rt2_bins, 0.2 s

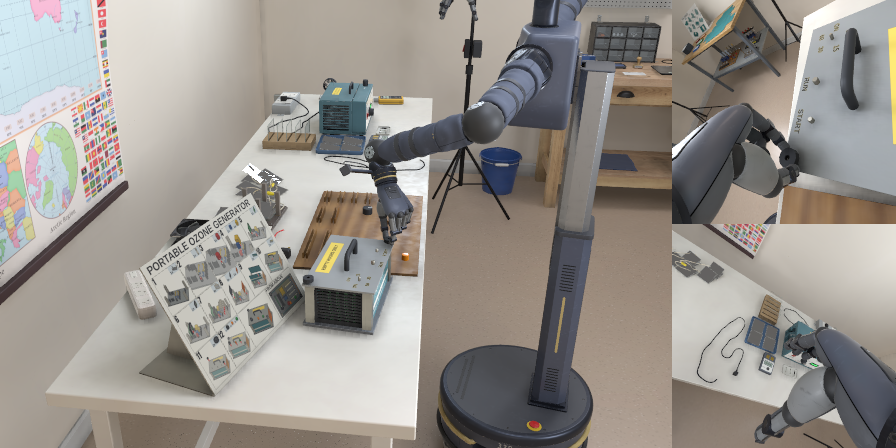R 362 -411 545, 0 0 -100, 100 0 0, 96, tips 15 -12 123, 21 106 124, 4 106 125, -13 107 122, -28 104 102. L 340 548 129, 0 0 -100, 67 -74 0, 9, tips 15 -29 124, 16 -62 124, 7 -45 63, -10 -43 56, -22 -42 51. Base. Camera -57 2094 909, 30 -86 -42, -94 -33 0

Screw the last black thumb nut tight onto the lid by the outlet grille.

0 128 128 128 128 128 128 0 128 128 128 128 128 128 128 128 128 128 128 128 128 128 128 128 129 128 128 128 118 255 127 128 128 128 129 128 128 128 128 128 128 128 128 128 128 128 128 128
